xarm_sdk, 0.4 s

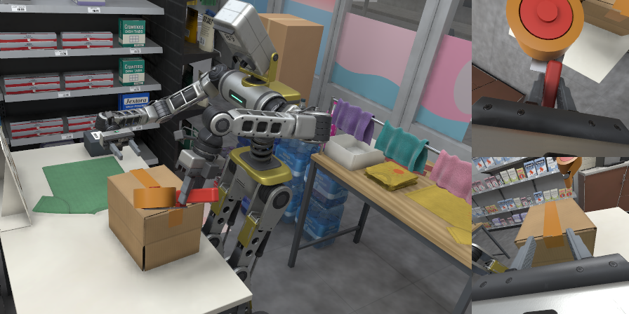R 500 -43 238, -12 98 -18, 99 12 0, 56. L 522 451 368, 30 2 -95, -93 -20 -30, 22. Base. Camera 942 1235 956, -51 -73 -46, -85 52 12
right.set_servo_cartesian([500.3, -43.4, 237.8, 178.8, -79.8, 98.2])
right.set_gripper_position(433)
left.set_servo_cartesian([522.3, 450.8, 367.8, -162.4, -2.4, -78.6])
left.set_gripper_position(168)
base.move(0.0, 0.0, 0.0)

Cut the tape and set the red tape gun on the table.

right.set_servo_cartesian([499.8, -43.2, 238.1, 178.5, -79.7, 98.5])
left.set_servo_cartesian([485.2, 446.0, 358.1, -165.9, -9.6, -63.9])
left.set_gripper_position(0)
base.move(0.0, -0.1, 0.0)
